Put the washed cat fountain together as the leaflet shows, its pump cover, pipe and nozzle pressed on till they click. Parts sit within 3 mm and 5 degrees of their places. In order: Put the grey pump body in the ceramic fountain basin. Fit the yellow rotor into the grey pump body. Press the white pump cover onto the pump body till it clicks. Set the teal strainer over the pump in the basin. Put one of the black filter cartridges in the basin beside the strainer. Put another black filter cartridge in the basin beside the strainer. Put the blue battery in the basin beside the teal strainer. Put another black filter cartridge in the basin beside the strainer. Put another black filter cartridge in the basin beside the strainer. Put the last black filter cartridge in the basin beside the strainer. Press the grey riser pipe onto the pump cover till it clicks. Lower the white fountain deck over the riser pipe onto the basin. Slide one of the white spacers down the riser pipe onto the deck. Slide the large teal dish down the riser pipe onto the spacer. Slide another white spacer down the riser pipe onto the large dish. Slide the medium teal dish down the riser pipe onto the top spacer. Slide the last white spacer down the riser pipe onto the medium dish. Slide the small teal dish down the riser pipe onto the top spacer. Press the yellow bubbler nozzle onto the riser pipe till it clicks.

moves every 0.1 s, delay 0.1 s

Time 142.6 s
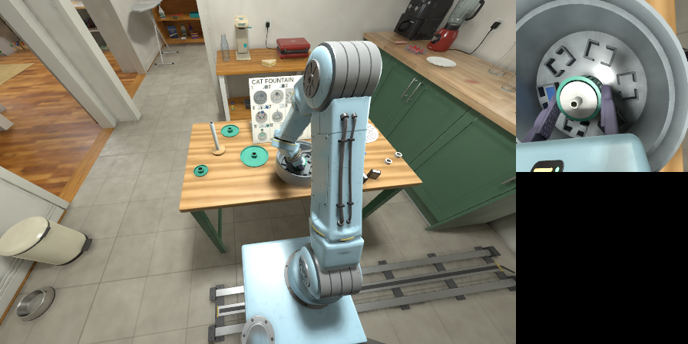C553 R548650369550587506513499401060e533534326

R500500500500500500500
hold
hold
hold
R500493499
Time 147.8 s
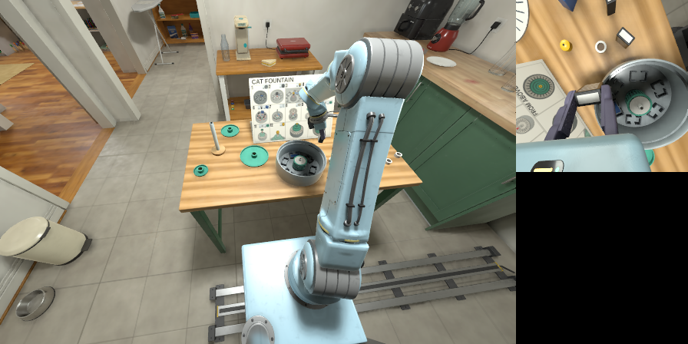C553 R566624384541591490476500403035e545530321

R484520451499512500500
R487530460500510500500
R492534475500507500500
R496533488
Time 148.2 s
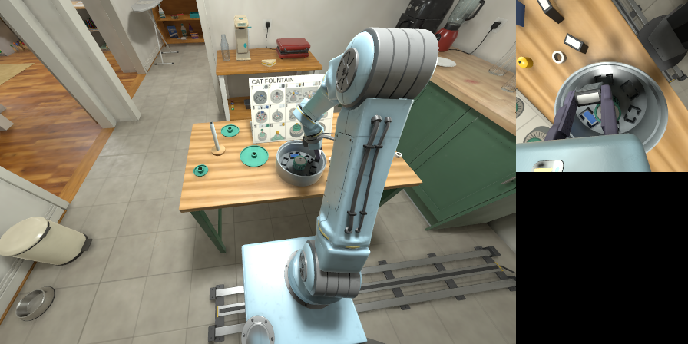C553 R561635367539591484461500408035e543529319

R498525496
R499516499
R500507500
hold
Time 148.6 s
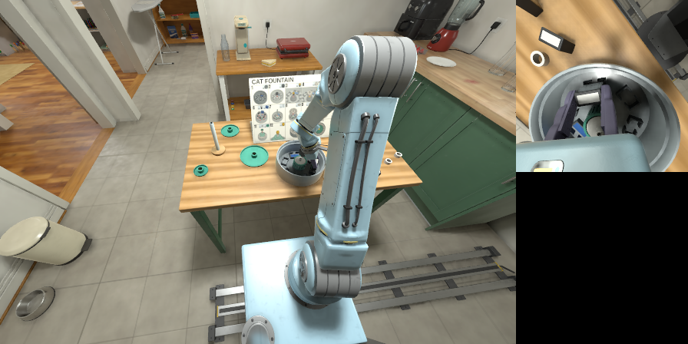C553 R560643365539591483461500408035e542532323

hold
R500500500
hold
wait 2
R500501500500501500500
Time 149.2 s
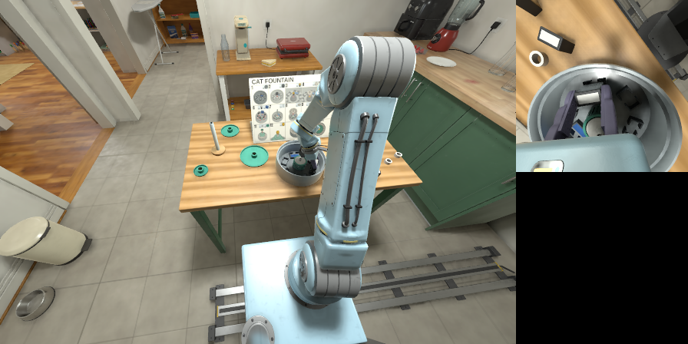C553 R560643365539591483461500408035e542532324

R500503500
R500504500
R500504500
R500504500
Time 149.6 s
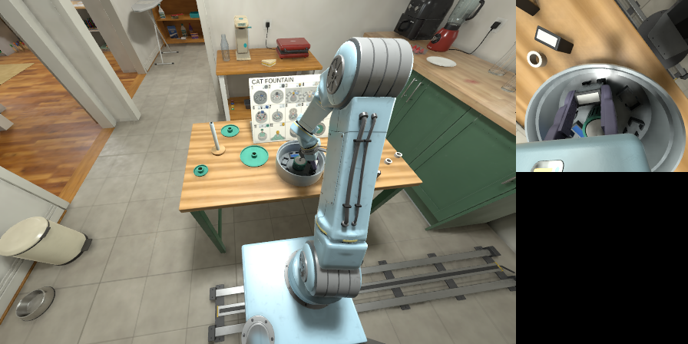C553 R560645365539591483460500408035e542532325

R500506500
R500509500
R500510500
R500506500
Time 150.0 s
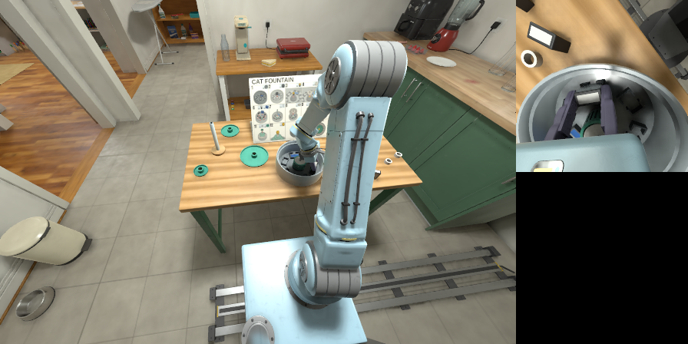C553 R560648365539590483460500408035e542534327

hold
hold
R500502500500500500510
R500502500500500500508
hold
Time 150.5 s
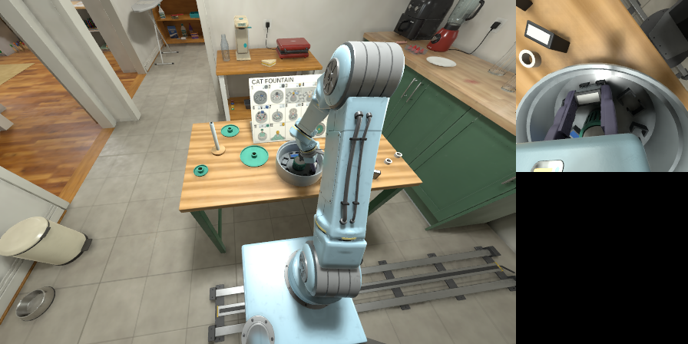C553 R560649365539590483460500408039e542534327

hold
R500500500
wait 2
R500493499
R499484498
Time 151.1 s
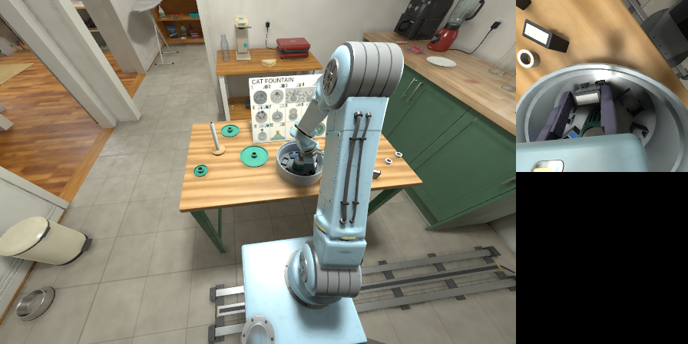C553 R560649365539590483460500408043e542534327

R500472498500501501500
R503465500500504501500
R511469501501511503500
R520477503503519506504
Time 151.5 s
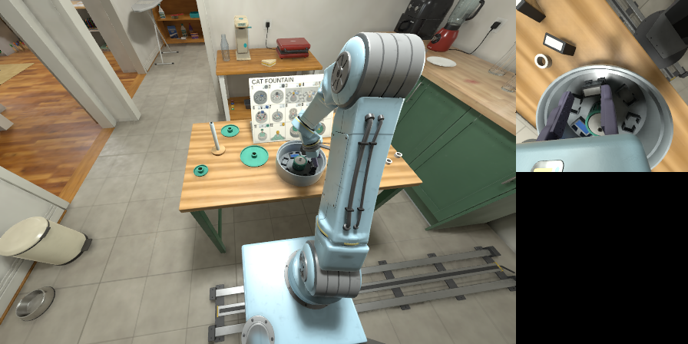C553 R561636365537591482456500410043e544528318

R528488505505526508500
R531497505506529508500
R530505505507527507500
R526511505507523505500
